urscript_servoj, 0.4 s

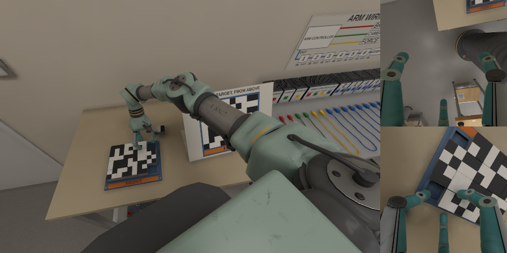R joints 80 4 -119 39 -84 88 113, 565 -72 46, -27 11 -96, 35 94 0, 60, tips 0 -38 146, 33 19 147, -33 19 146. L joints -8 127 15 117 -82 93 -87, 354 385 407, 0 0 -100, 0 -100 0, 142, tips 0 82 147, 71 -41 147, -71 -41 147. Torso joints 490. Base. Head -31 50. Camera 92 -37 671, 55 -33 -77, -52 -86 0
servoj([1.4029, 0.0704, -2.0814, 0.6887, -1.4584, 1.5375, 1.9761]) # right
rq_move(147) # right
set_thumb([0.000, -0.038, 0.146]) # right
set_index([0.033, 0.019, 0.147]) # right
set_middle([-0.033, 0.019, 0.146]) # right
servoj([-0.1338, 2.2195, 0.2615, 2.0425, -1.4399, 1.6284, -1.5203]) # left
rq_move(0) # left
set_thumb([0.000, 0.082, 0.147]) # left
set_index([0.071, -0.041, 0.147]) # left
set_middle([-0.071, -0.041, 0.147]) # left
set_torso([0.490])
set_base([0.000, 0.000, 0.0000])
set_head([-0.5417, 0.8741])

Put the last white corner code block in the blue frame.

servoj([1.4368, 0.0897, -2.0792, 0.7422, -1.4593, 1.5443, 2.0011]) # right
set_index([0.034, 0.020, 0.147]) # right
set_middle([-0.032, 0.019, 0.146]) # right
set_base([0.000, 0.000, -0.0002])
